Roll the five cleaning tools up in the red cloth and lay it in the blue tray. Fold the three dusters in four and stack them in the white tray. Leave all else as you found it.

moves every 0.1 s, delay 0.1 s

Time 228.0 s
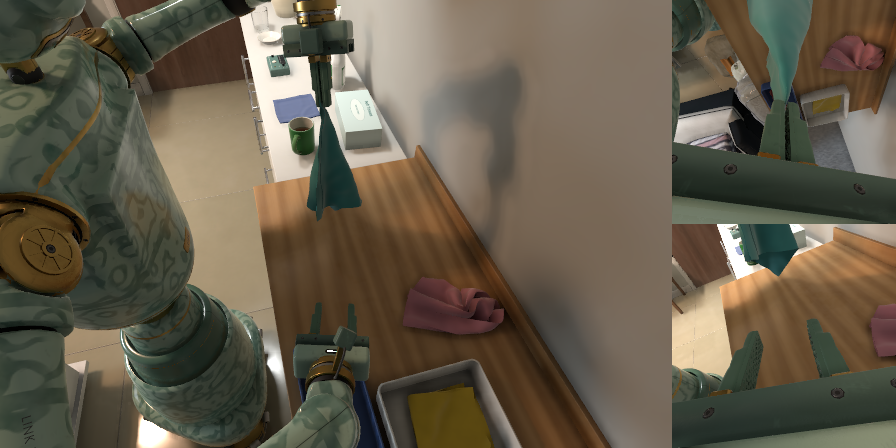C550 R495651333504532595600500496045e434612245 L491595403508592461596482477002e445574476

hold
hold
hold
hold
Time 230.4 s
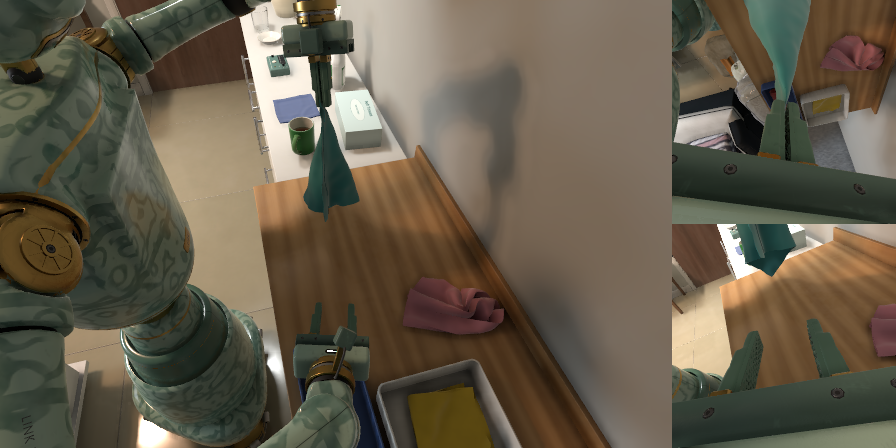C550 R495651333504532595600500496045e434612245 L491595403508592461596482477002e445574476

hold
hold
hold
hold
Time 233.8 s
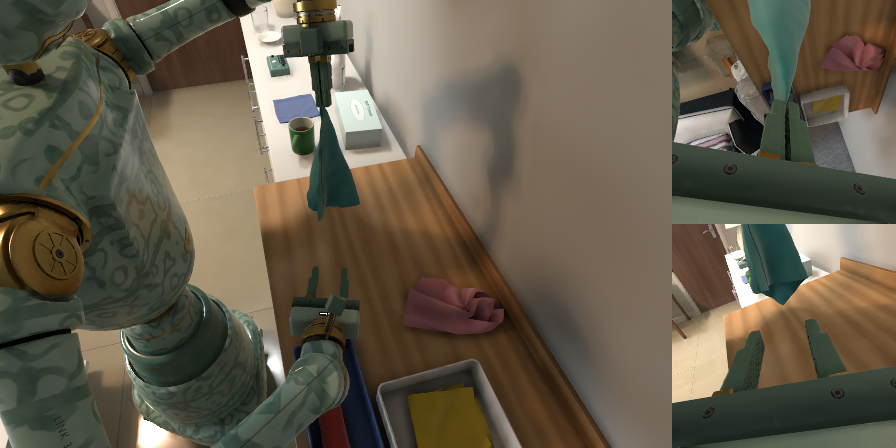C550 R493650354506516598600500494042e434632254 L491595403508592461596482477002e445574476

R495498536508501499500e501526525
R496498531507501499500e501521523
R496498527506501499500e500517519
R496499521505501500500e500514516
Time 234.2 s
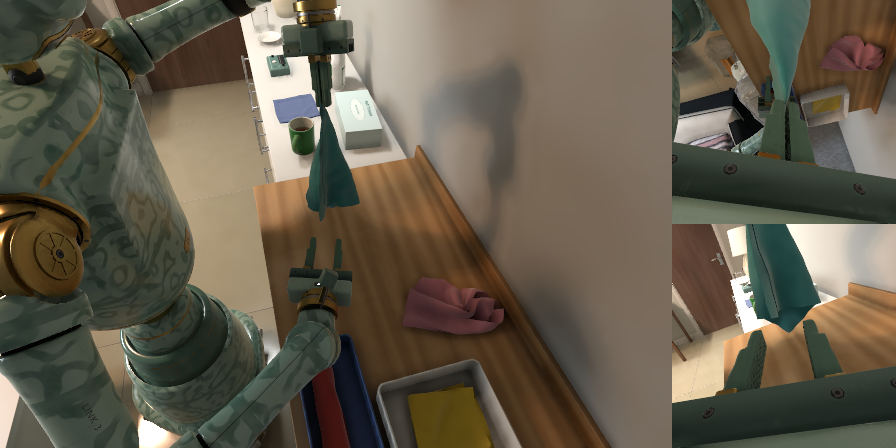C550 R491649370508503600600500492038e434644265 L491595403508592461596482477002e445574476

R497499516504501500500e500510513
R498499509
hold
hold
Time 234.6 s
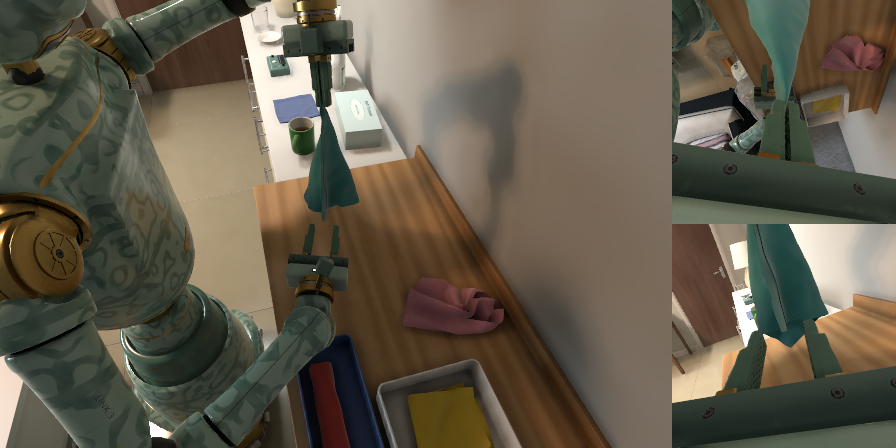C550 R490649377509497600600500491038e434649270 L491595403508592461596482477002e445574476

hold
R500500504500500500496
R500500508500500500493
R500500510
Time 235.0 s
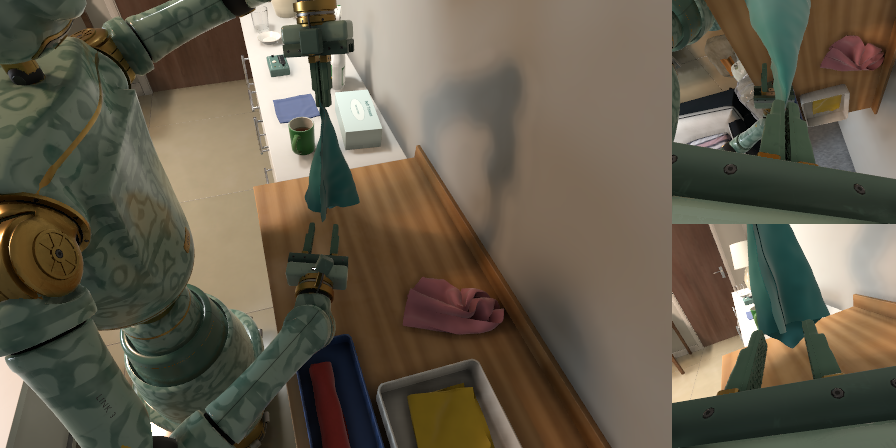C550 R490649378509497600600500491031e434649271 L491595403508592461596482477002e445574476

R500500511500500500497
R500500512
R500500512
R500500510
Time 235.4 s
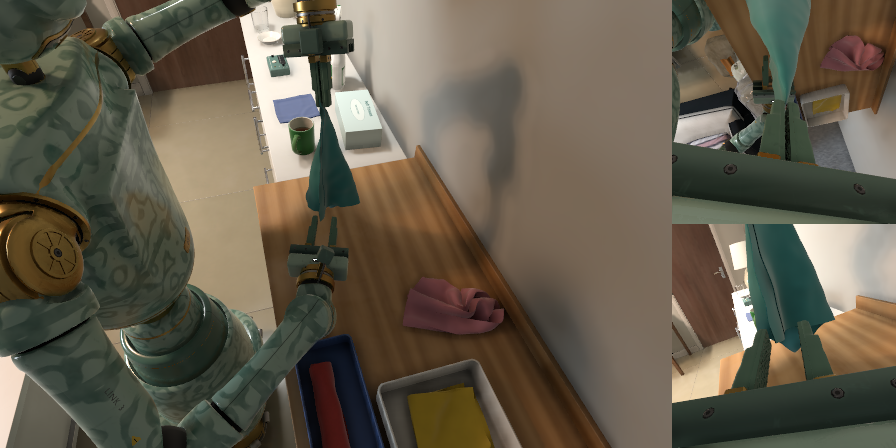C550 R490649383509497600600500491028e436650274 L491595403508592461596482477002e445574476

R499499508
R499499505
hold
hold
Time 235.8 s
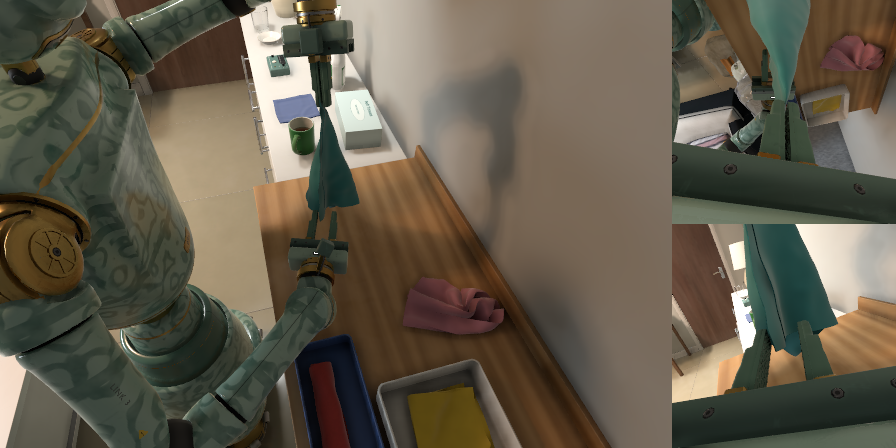C550 R490649386509497600600500491028e438651277 L491595403508592461596482477002e445574476

R500500499500500500493
hold
hold
hold
R499500500500500500492
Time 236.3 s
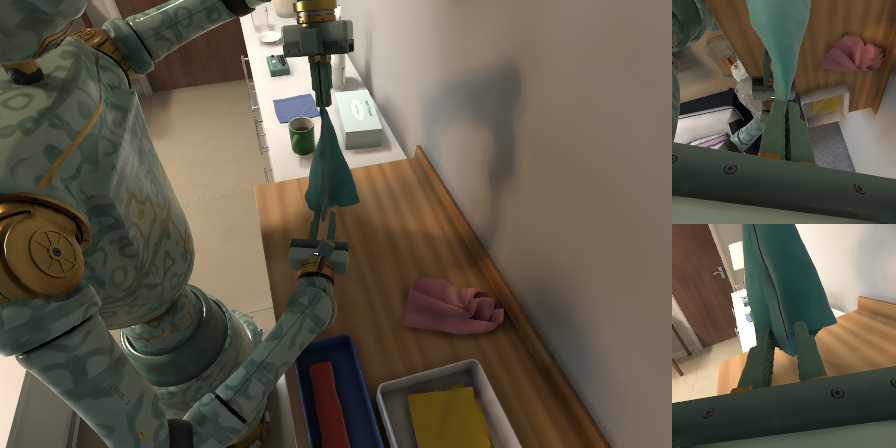C550 R490649386509497600600500491021e438651277 L491595403508592461596482477002e445574476

hold
R499499500500500500495
hold
hold
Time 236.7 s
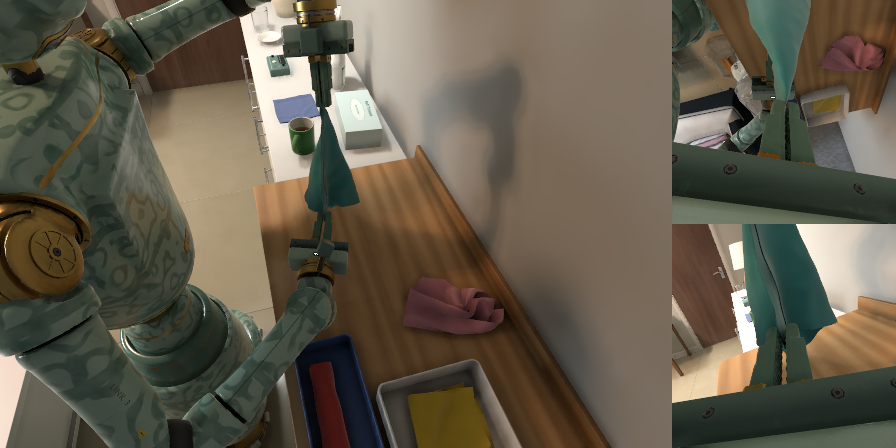C550 R490649386509497600600500491007e438651276 L491595403508592461596482477002e445574476

R500500500500500500495
R500500500500500500493
hold
hold
hold
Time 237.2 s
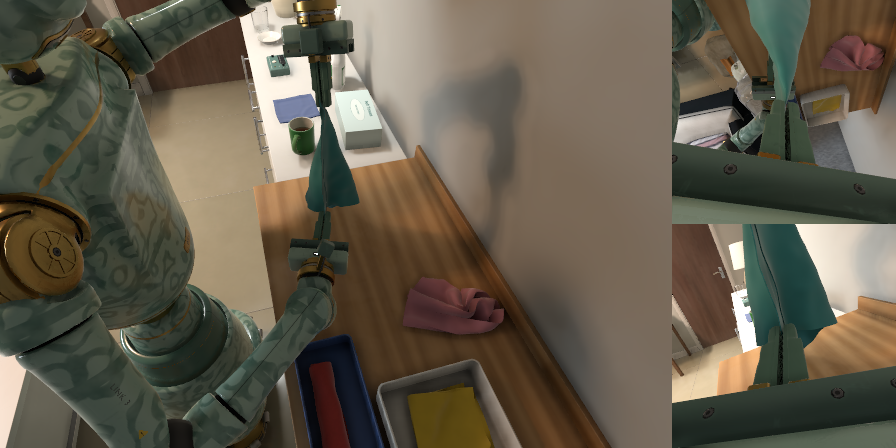C550 R490649386509497600600500491002e438651277 L491595403508592461596482477002e445574476

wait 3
R498495498498499499500 L496499503499499500500
R496491496496499499500 L493498507498498500500e492497511
R495489495494499499500 L491497509497498501500e489495514
R495488494494499499500 L490497509497498501500e489497514
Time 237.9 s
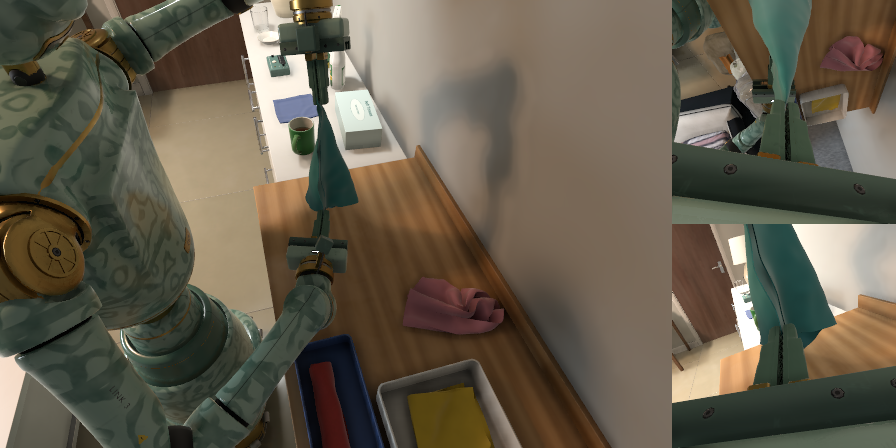C550 R489647385508502600600499492002e439649274 L489595405508591459596482479002e443574478

R494486493493499499500 L490498509497498501500e489500514
R493485493492498499500e518470482 L489499510496498502500e488503515
R493482493491497499500 L487499512495497502500
R492481493490497499500 L485500513495496502500
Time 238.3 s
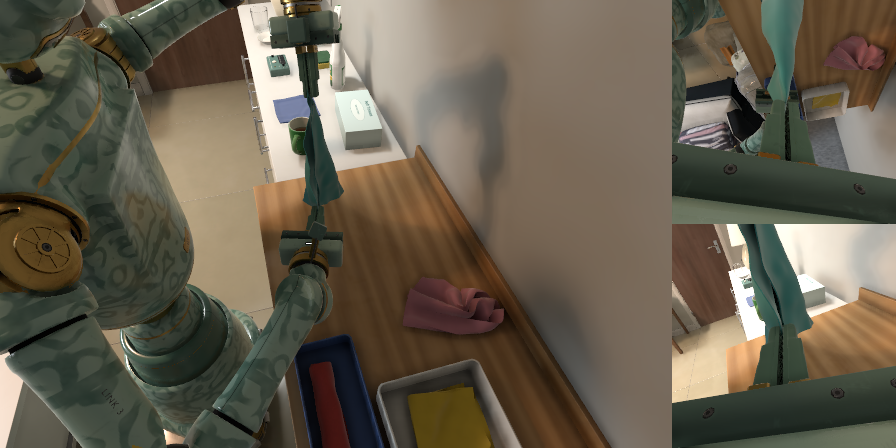C550 R487641382507513599600497494002e445637266 L485594409508589455597483483002e438573484

R490479493489497498500 L483501514495496501500
R489479492488497498500 L482504514494496502500
R488479492487497499500 L482506514493496502500
R489480493486497499500 L482509514493496502500
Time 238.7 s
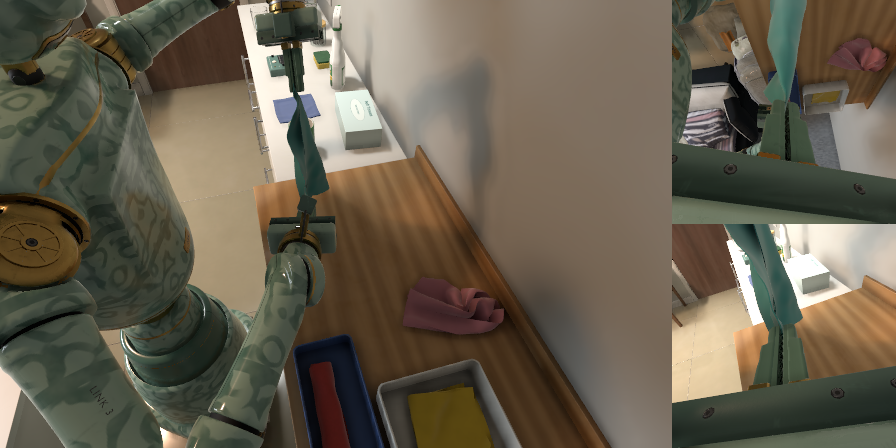C550 R482632379504530595600494498002e453622260 L477596415509585447598483491002e429577493

R488482494486497498500 L481512513494496502500
R488484495486497498500 L481514512494496502500
R488486496487497499500 L482516511494496502500
R488488497488498499500 L483518510494496503500
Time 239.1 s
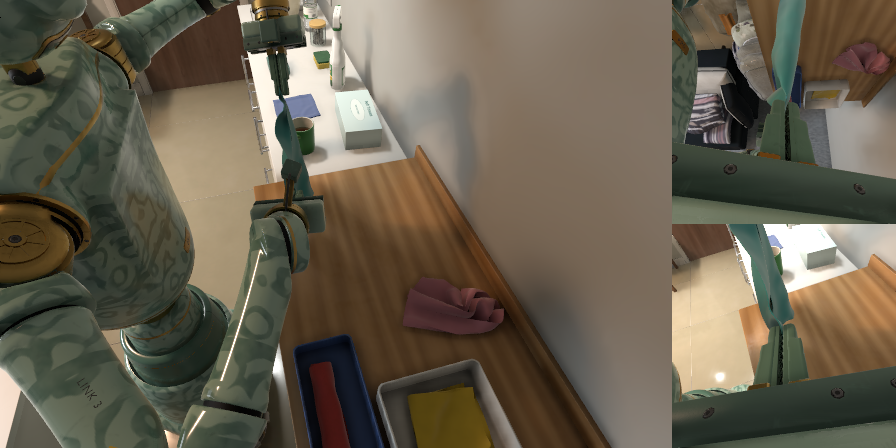C550 R477625376501549587600492503002e457610259 L470601421511579440599485499002e418584501

R489490498488498498500 L484519508494496502500
R490492498489498498500 L486518507495496502500
R491493499490498499500 L487517506495497502500
R491494500492498500500 L489516505496497501500
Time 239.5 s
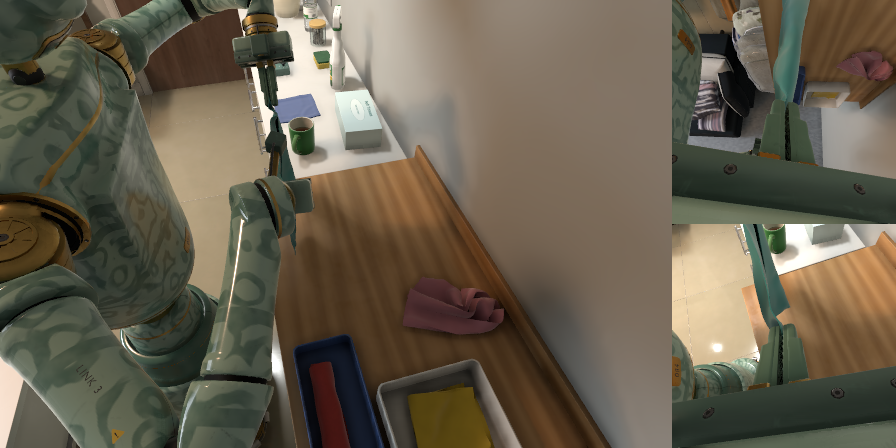C550 R472620375500565576599491508002e464601263 L463611425513574433599489507002e403591508

R493495500493498500500 L490515504497498501500
R494496500493498499500 L491513503497498501500
R494497500494499499500 L493511502497498501500
R494497500495499499500 L493510502498498501500
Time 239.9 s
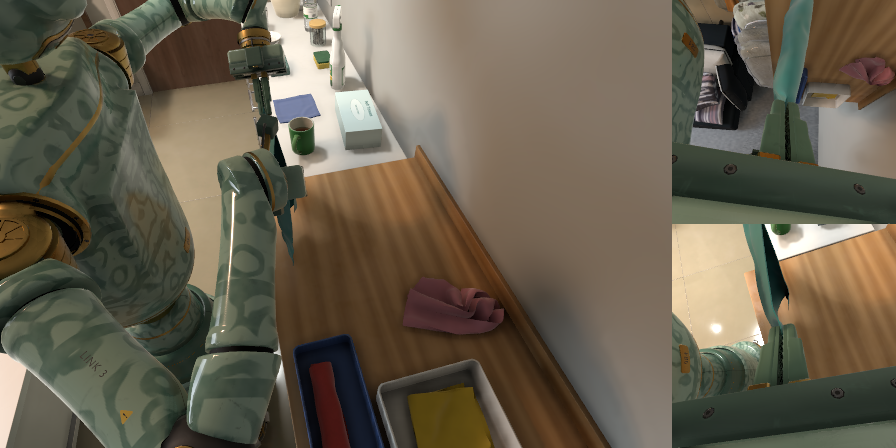C550 R470619375499572570599491511002e467597266 L459616427514571431599490510002e397593509

hold
R499499500499499500500 L498501500
hold
hold
